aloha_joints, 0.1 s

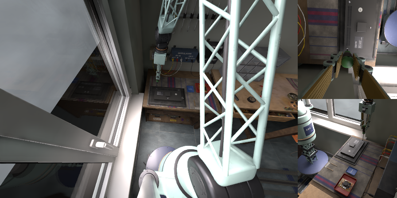R joints -16 39 112 0 29 110, 714 195 247, 0 0 -100, -100 9 0, 31. Torso joints 211. Camera 49 216 882, 54 5 -84, 9 -100 0
[-0.275, 0.676, 1.952, 0.008, 0.514, 1.929, 0.17, 0.211]

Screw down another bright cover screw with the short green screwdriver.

[-0.275, 0.676, 1.950, 0.006, 0.517, 1.572, 0.00, 0.211]
